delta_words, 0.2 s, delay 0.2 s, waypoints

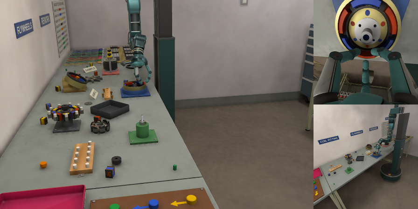R -93 471 1699, 15 98 -9, 37 3 93, 31, tips 0 -24 152, 21 12 152, -21 12 153. Base. Camera 1321, -1 34 94, 100 2 0

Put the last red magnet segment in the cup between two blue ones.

R right 6 up 10 tipaway 4 ccw 1 tipleft 1 open 1t500501500i500500500m500499500 B500500500
